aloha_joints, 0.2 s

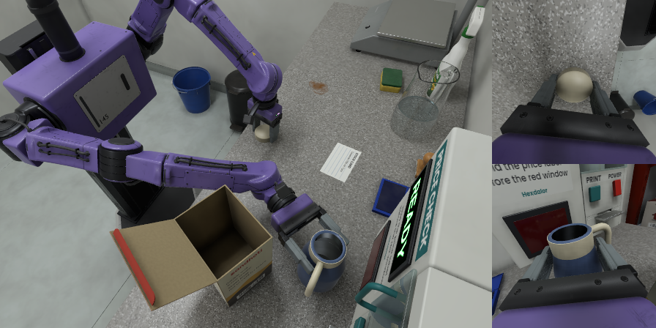R joints 92 -7 54 22 15 62 84, 848 -165 122, 88 -47 -7, -47 -88 0, 82. L joints 142 -8 5 89 21 -62 98, 551 170 14, 0 -1 -100, -97 25 0, 62. Torso joints 686. Camera 838 -411 718, -32 51 -80, 88 47 -6
[2.485, -0.140, 0.082, 1.552, 0.375, -1.083, 1.708, 0.66, 1.607, -0.123, 0.947, 0.388, 0.258, 1.087, 1.462, 0.87, 0.686]

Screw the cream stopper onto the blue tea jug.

[2.484, -0.140, 0.082, 1.551, 0.375, -1.083, 1.708, 0.56, 1.604, -0.126, 0.947, 0.382, 0.259, 1.083, 1.461, 0.76, 0.686]
